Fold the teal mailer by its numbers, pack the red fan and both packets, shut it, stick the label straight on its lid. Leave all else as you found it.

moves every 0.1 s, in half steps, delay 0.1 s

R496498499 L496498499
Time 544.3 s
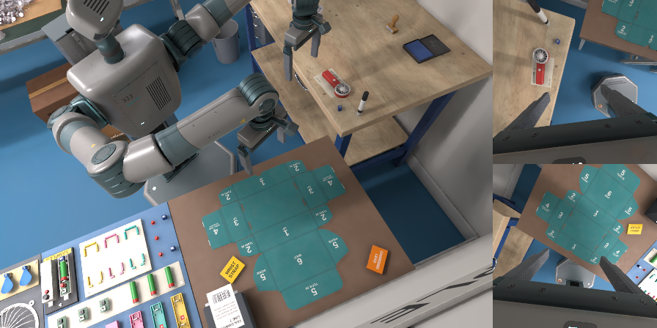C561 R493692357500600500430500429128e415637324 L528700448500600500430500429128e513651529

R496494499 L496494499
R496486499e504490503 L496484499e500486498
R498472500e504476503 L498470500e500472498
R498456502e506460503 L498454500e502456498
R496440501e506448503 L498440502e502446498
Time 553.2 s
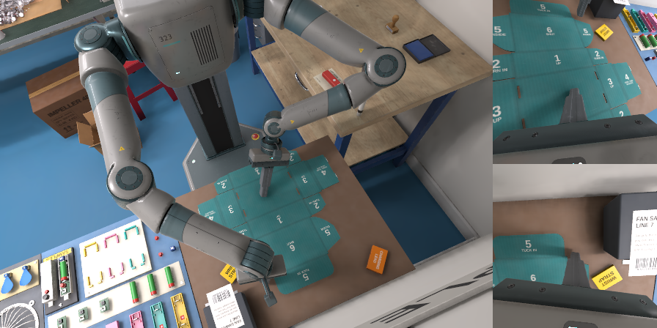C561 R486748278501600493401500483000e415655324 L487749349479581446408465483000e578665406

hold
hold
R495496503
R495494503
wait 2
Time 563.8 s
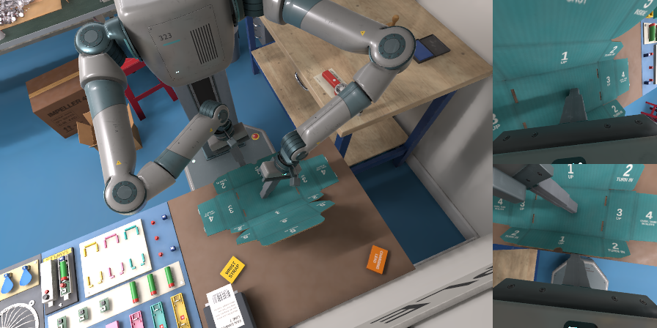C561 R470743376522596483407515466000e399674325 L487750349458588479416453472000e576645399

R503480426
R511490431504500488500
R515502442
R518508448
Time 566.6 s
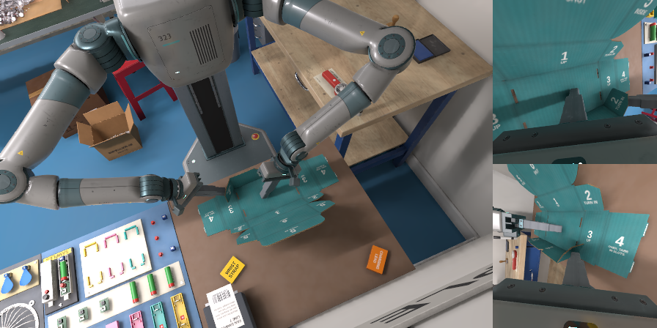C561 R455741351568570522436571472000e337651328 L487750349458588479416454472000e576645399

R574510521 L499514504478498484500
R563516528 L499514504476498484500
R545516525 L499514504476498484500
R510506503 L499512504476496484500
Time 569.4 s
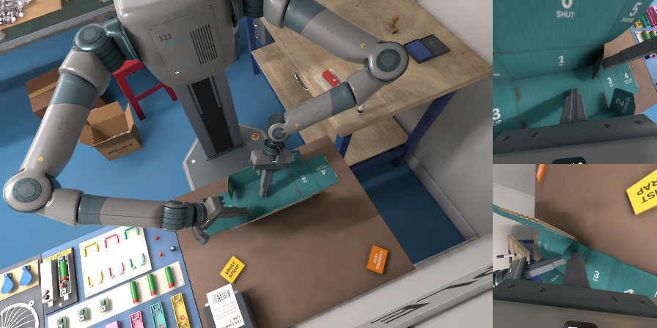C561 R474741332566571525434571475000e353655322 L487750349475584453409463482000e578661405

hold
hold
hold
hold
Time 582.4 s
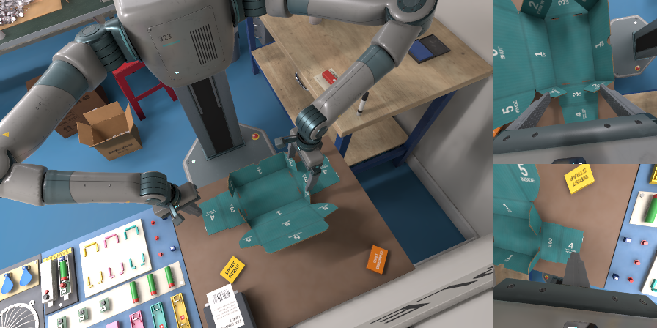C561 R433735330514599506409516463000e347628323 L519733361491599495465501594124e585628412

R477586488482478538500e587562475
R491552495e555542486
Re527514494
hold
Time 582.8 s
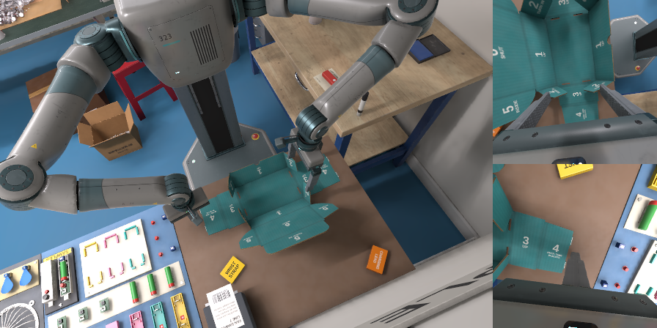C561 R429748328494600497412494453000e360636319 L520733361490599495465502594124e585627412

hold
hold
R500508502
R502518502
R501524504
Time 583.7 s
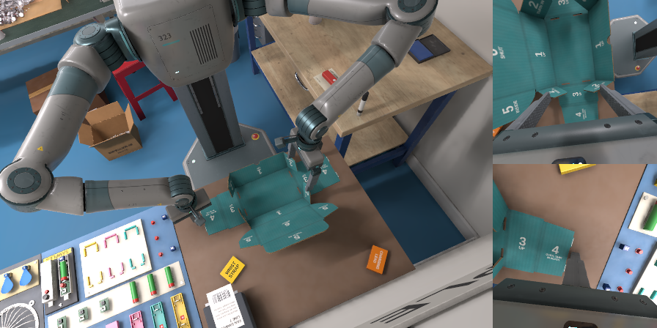C561 R429752328494600497412493452000e363639319 L519733361491599495465501594124e585627412

R513504506
R515504506
R512504504498500498500
R510502503491500493500
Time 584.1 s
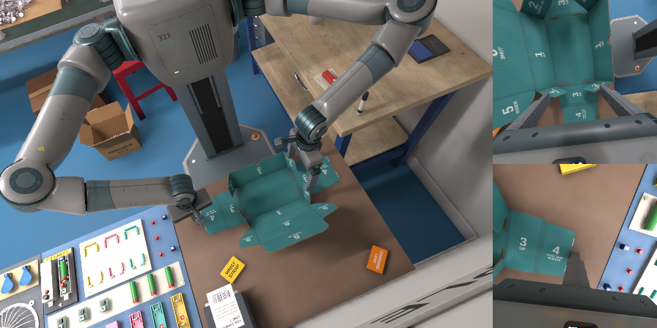C561 R430752328493600496412492453000e364639319 L519733361491599495465501594124e585627412

R508500503480500487500
R506498503469500481500
R506496503461502478500
R505496505459512478500
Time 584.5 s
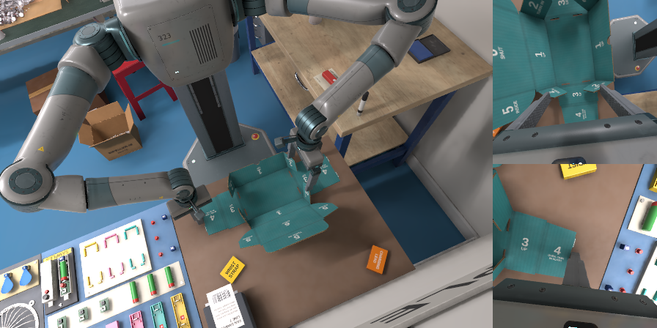C561 R431751328498599487412492453000e362640319 L519733361490599495465501594124e585627412

R505494505461522478500e489550504
R503494505469532479500
R504494503481534479500
R506494501499524467500
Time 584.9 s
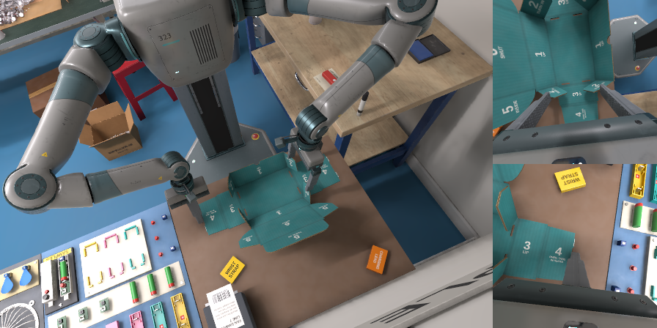C561 R431751329507594466407493463000e360647320 L520733361490599495465501594124e585627412

R508494501515510454500e385512535
R512490504533496446500e351484546
R517484509545486446500e363468550
R524476512547482457500e403452536
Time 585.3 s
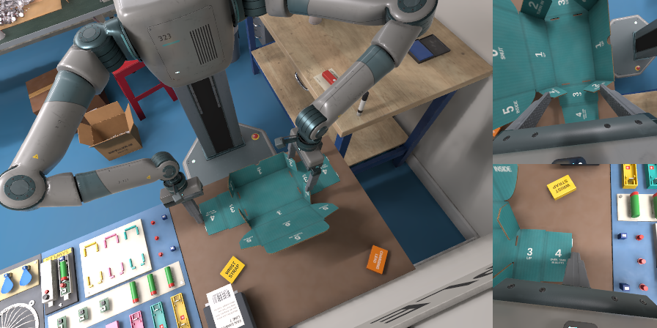C561 R431750329522592468405513473000e346650324 L519733361491599495465502594124e585627412

R532470513546480467500e457432514
R538466514543480472500e507418495 Le497506493
R541468512538482474500e522426489
R537474510532484475500e513458494
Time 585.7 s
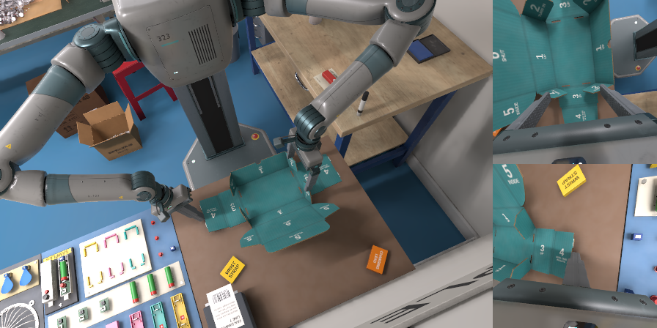C561 R434747331542590495413539470000e334641328 L519732361491599495465502594124e585627412

R531480507528488474500e493498503
R527484506526488474500e474542512
R531484509525490471500e456580524
R536482514524492463500
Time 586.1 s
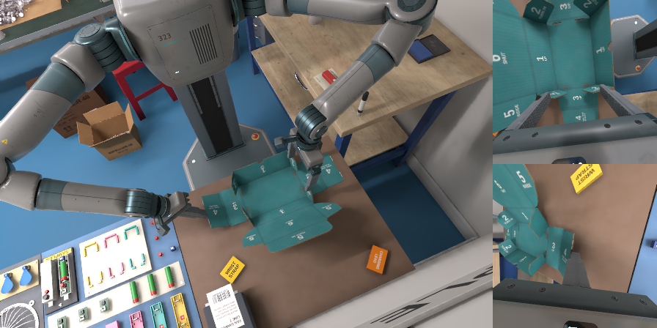C561 R439744332554583514422556471000e334637328 L519732361491599495465502594124e585627412

R542482519521496459500 L497514508
R546484519514498464500 L493514507
R548486519508500475500 L489516506504498501480
R546488517505500483500 L487518506
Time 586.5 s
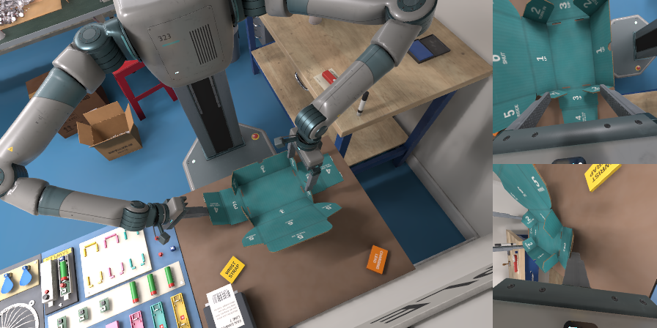C561 R445742334568569526436573476000e327653333 L519732361491599495465502594124e585627412

R544490517504500486516 L489520504504500503474
R544492517506500485500 L490520502504500503500
R546492519506500485527 L490520500502500502485
R549494522506500487500 L490524500
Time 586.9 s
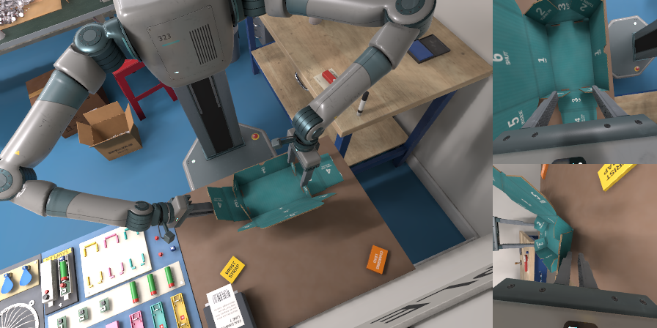C561 R451740336574561527442579479016e328659334 L517733361491599495465501594086e584627410

R546494519503500490510 L490522498502500502486
R534496515 L494526501
L496526501502500500489
L499524504500500500500
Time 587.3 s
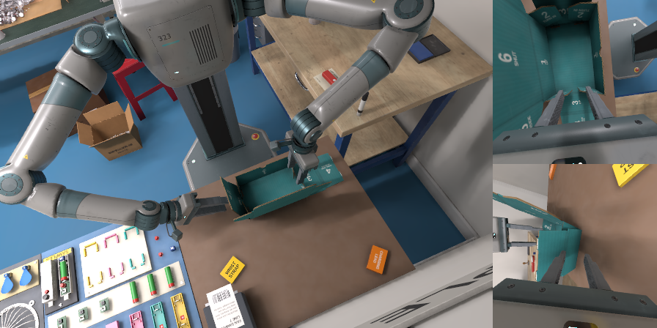C561 R458739339578556529447583481046e331664333 L516734360490599496465500594055e583628409

hold
hold
hold
R528492514498502502500e532480479
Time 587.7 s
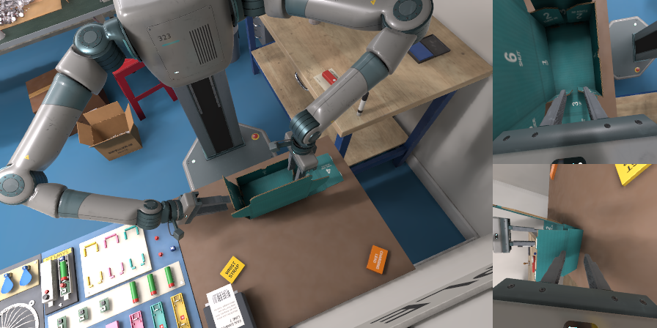C561 R459739340578556529448583481046e331664333 L515735360491599496465501594043e582629408

R555484527497504506500e563450457
R580472534496504512500e607408434
R584466535493502519505e641368427
R565472526491500521500 L503516505
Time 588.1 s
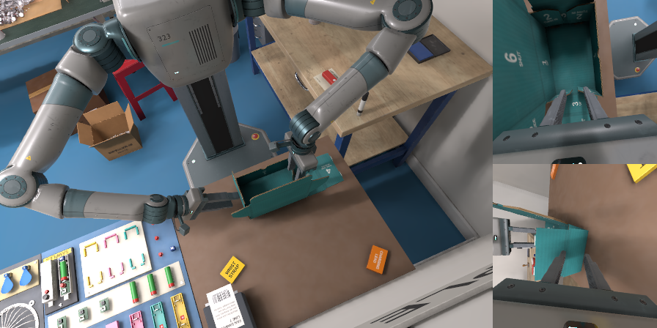C561 R465737342577558527446582481046e339658328 L515736360491599496465501594043e582629408

R541484522491498521500e647350454
R521498519492498523500e614390471
R507500509490500523500e562444489
R503502507488500523500e525490496
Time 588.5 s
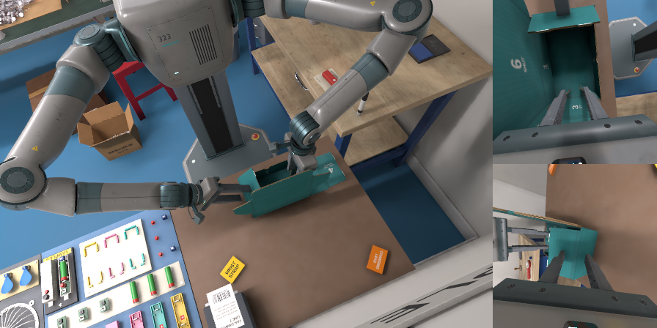C561 R473734346570567524437574478051e360636319 L515736360490599496465500594044e582630408

R504506503487502520500
R506506503489502521500
R506506503489502519500
R505504505489502521500
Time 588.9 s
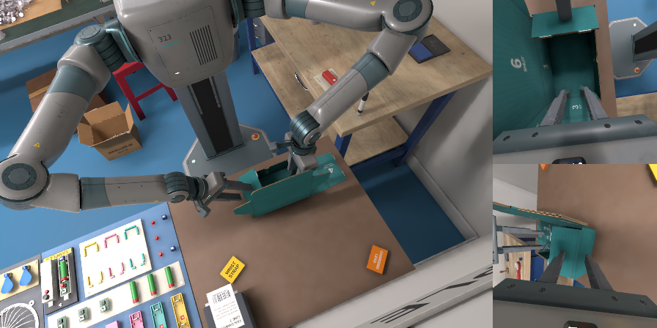C561 R473734346562576520429565474051e363635319 L515736360490599496465500594043e582630408

R505504505489500521500
R505504505489500521500
R505504505489500521500
R502512510481502530504
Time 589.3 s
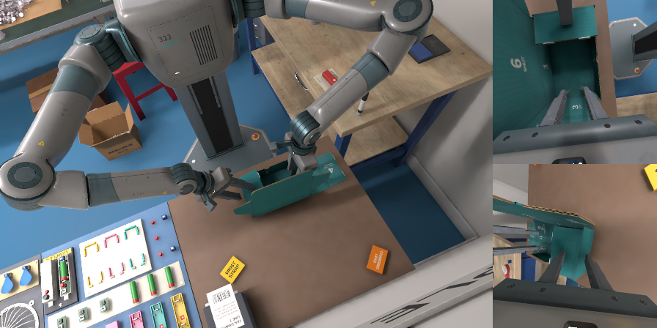C561 R474735347554583515422556470051e369633318 L515736360490599496465500594044e582630408

R504522517468504548500e643466502
R501534522457508558505e687462508
R498540524451510557500
R493546521451512553497
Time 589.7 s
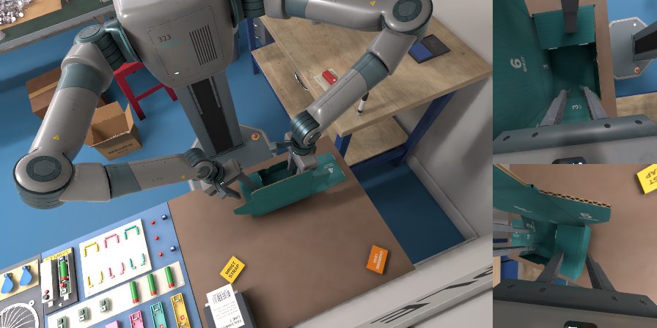C561 R474737349535594503412534466056e386628318 L515736360490599496465500594044e582630408

R485548518456512550500
R482542511466510537492 L510492503502496502500
R483532505481504515500 L517454505501490508500
R482520499491500503492 L506434499502470514492
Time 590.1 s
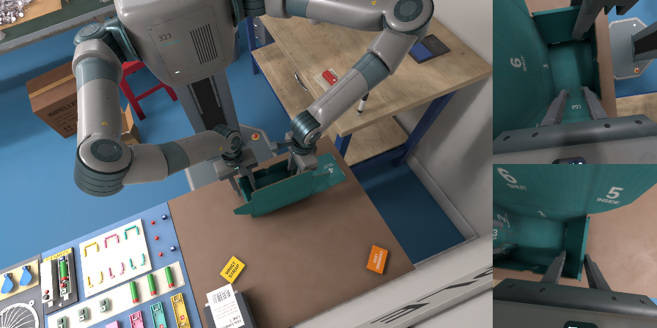C561 R473744352508597478406501467046e415628323 L515736361489599496465500594044e582629408

R477510494495500503500e502502500 L472434484507440523500
R473504494497502510492 L434450472512412528492
R475500494 L413470462515396533500e487510478
R481496495499502506492 L400482454519388533492e479514462
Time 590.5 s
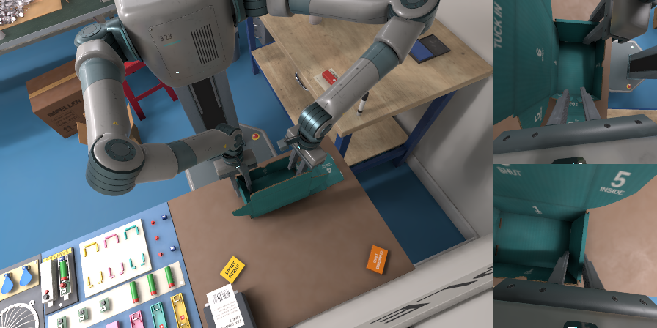C561 R470747351505596474405496468030e417629324 L514727359480598495442493581028e585627413

L389490447521388534500e468518446
R492492499500500502492 L374496440527390533492e449522423
R496494499 L358506434532392531500e433530407
R496494499500500502493 L359518430532398529495e426536404
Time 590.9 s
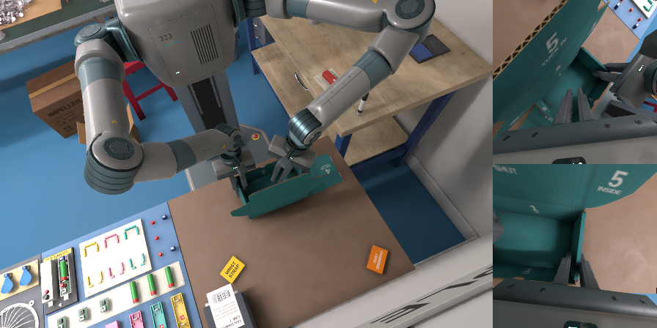C561 R468746350503596474405494469017e417628324 L497725351467594490409472532012e581629406

L369534429530410527500e423552409
R498496502498502502496 L401538444523430522497e438548432
L439528464e462536460
L472512484505480507500
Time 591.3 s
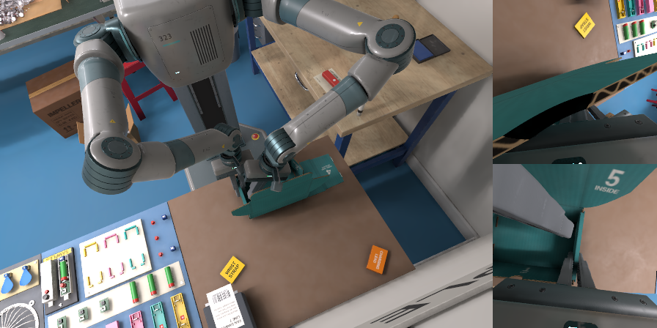C561 R468746350503596474405495468010e417628324 L476729340460591487412458479000e569635391

hold
R498500500497500504497
R498502500497500504497
R498502500497502504497
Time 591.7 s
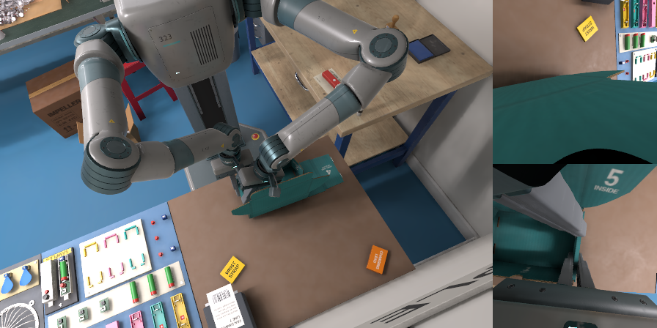C561 R468745351504596474405495468009e416627324 L473731338458590486415456470000e567637389

R498502500497502504497
R498502500497502504497
R498502500497502504497 L499498504
R496502499497502504497
R496500499497502504497
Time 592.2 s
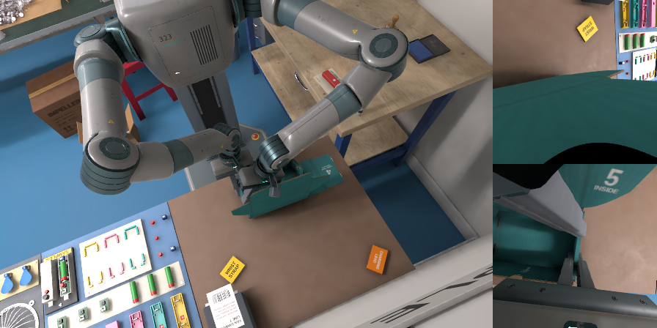C561 R468745350504597474405496468009e416628324 L473731338458590486415456470000e567637389

R496500501497502504497
R496500501497502504497
R498500500497502504497 L498498502
R498500500497502504497
R498502500 L498500502
R500504498 L502510500
R503506496 L504520499
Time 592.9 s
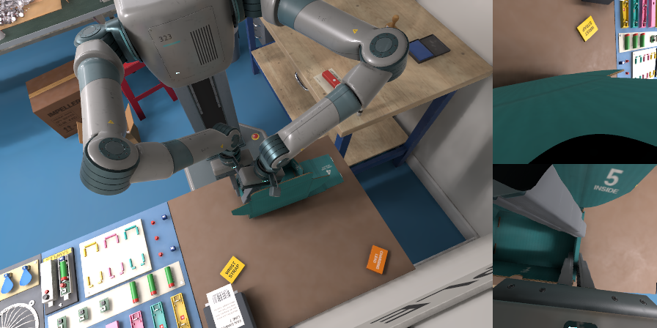C561 R468745350504597474405496468009e416628323 L473731338458590486415456470000e567637389

R505510497 L504524499
R505510497497502506506 L504524501
R500508498 L502526502
R500506500 L502526502
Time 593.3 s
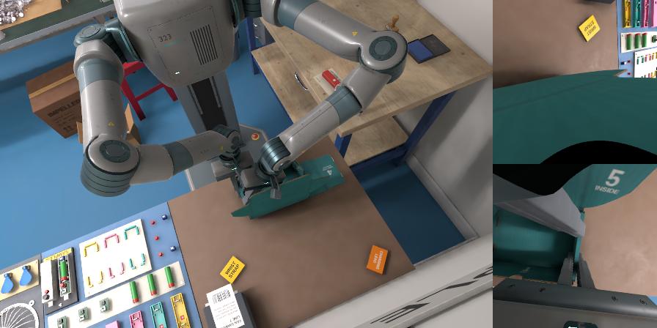C561 R468747350505597474405496468010e415629323 L473733337458590486416455470000e567639389

R500508500497502506506 L502534502
R500510500e508524501 L502540502
R500514500e500534498 L502548502
R500516500e495538495 L502552502
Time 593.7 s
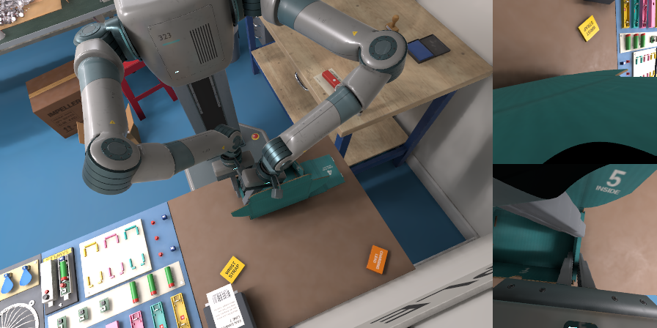C561 R468747350504596474405495469011e416630323 L473733337456589485416454471000e568640390

R500518500e500532498 L502554502
R500520500
R500522500
R500522500499500504506 L502550502
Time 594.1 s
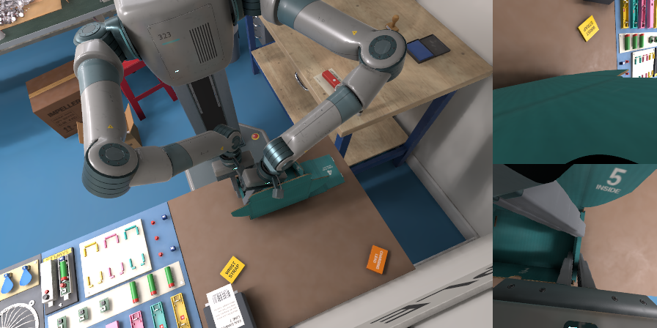C561 R468748350504596473405496469011e413634322 L474734337455588485417453471000e568641390

L502536502
L502518502
L500498502
R500512500 L500480502e491470493
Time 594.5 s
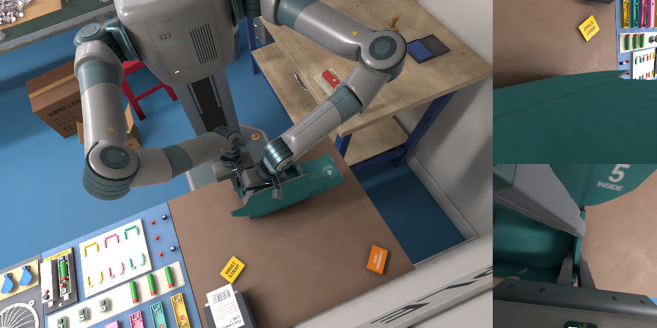C561 R468749350505596474405496468011e413635322 L474734337456589485416454471000e568641390

R500508500499502506500 L500476502e493468493
Le495474495
hold
L499494504
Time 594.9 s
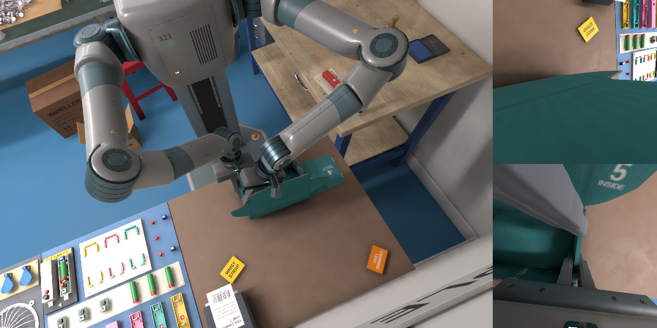C561 R469750350505596474405496468011e414635322 L474731337458590486415456470000e567637389

hold
hold
hold
hold
R500506502499500506508 L498512500
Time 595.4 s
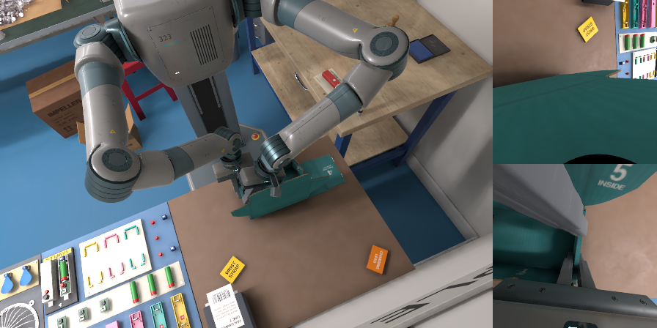C561 R469750350504596474405496468011e414635322 L474730337458590486415456470000e567636389

L496522499500502500500
L496528499
L498524500
L500522502
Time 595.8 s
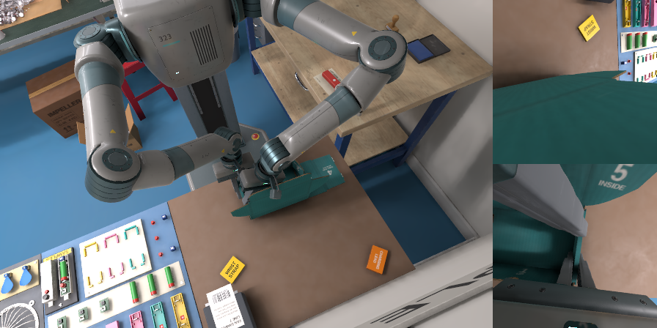C561 R468750350504596474405496468011e414635322 L473733337458590486415456471000e567638389

L500524502
L500532502
L500540502
L500550502
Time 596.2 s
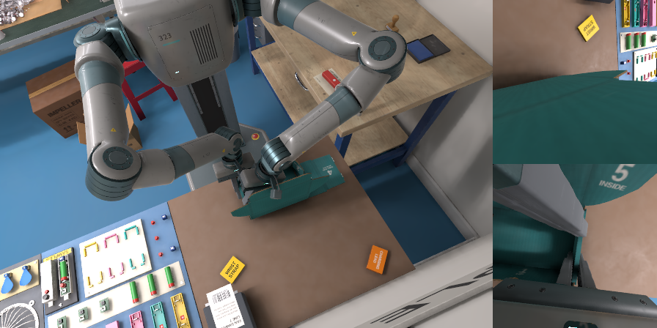C561 R468750350503596474405495468011e414635322 L473734337457589485415455471000e567639389

L500558502
hold
L500558502
hold
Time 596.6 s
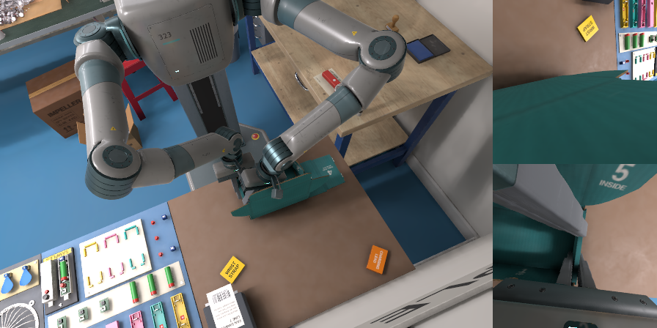C561 R468750350503596474405495468011e414636322 L473734337456588485416453472000e568641390

hold
hold
L500558502
hold
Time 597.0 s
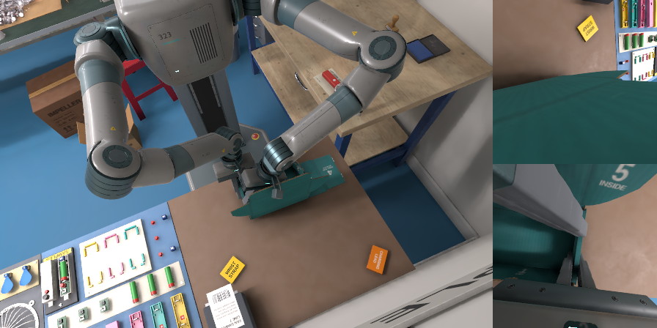C561 R468750350503596474405495468011e414636322 L473734337455588485416453472000e568641390

L500554502
L500538502
L500518502
L500498502
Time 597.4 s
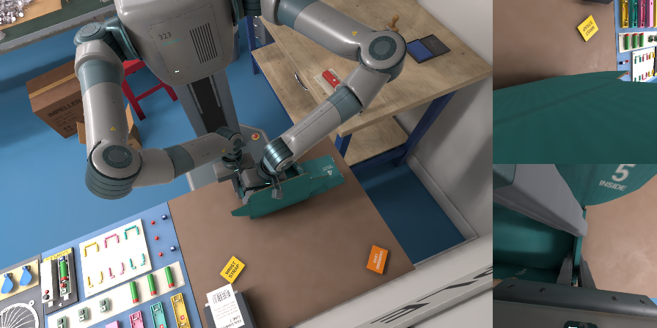C561 R468750350503596474405495468011e414636322 L473734337456588485416453472000e568641390

L500478502e493474493
L500474502
hold
R498502502497502504500
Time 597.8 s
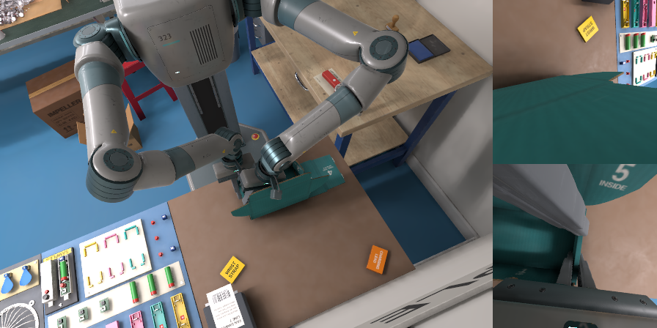C561 R469750350504597474405495468011e414635322 L473731337458590486415456471000e567639389

hold
hold
hold
R500500500497502504523 L531484521501500496500
R500492500 L568470543501500494500
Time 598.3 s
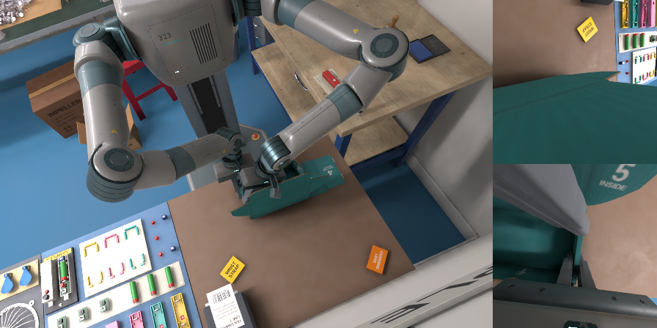C561 R469750350503597474405495468011e414635322 L474731337458590486415456471000e567637389

R500462500 L610468561502500490500e574464582
R502428502500502502500 L635478571503500490500e582470600
R500398502 L648488575504500488500e579476607
R502390502503500496500 L652494576506500487500e577480615
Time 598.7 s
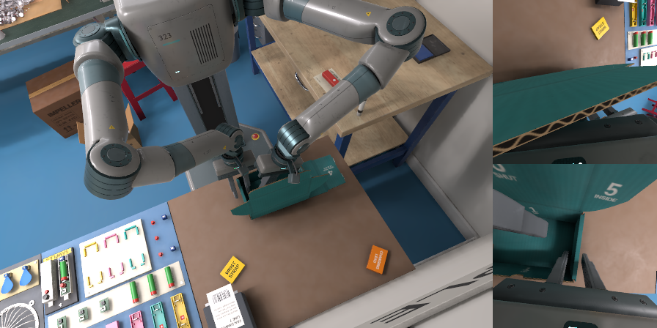C561 R469743350502596473405494469034e415632323 L491726346463592487413460470000e577632400

R528412504517496482500 L653500574506500485500e566484611
R555442510534492465492 L655504570507500481500e557484606
R579474510545490454500 L656510566510500477500
R590498508548490451472 L656512562510500473500
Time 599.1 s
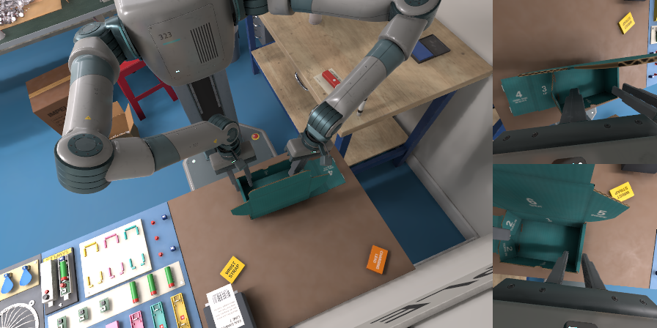C561 R474730351513598484406507467026e407621322 L516726357470595489410468469000e589629419

R592532504545494456500 L658516563510500473500
R591562502538496465495 L658518563510502471500
R577590502528498476500e502610498 L653534558511510465500e521516560
R556604503517498484500e523606506 L638558552512518459500
